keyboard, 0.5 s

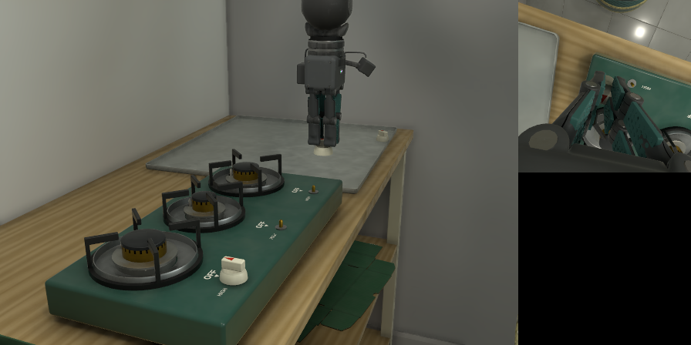R 116 261 986, 0 100 0, -37 0 -93, 11. Camera 417, 0 32 95, 100 1 0

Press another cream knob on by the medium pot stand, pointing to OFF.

> a2 f6 s2 e1 x11
